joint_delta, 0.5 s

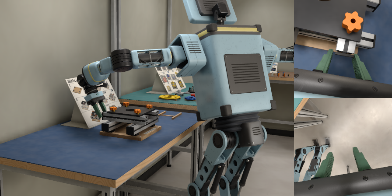R joints 129 96 -105 133 -89 95 30, 299 -426 209, -1 0 -100, 12 -99 0, 48. L joints 75 90 -79 80 107 -95 23, 258 607 97, -40 -30 -86, -59 81 0, 48. Torso joints 464. Base. Camera -1526 1315 525, 86 -47 -17, -48 -88 1

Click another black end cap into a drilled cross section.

R500500500500500500500500 L500479502465503476487460 B500500500
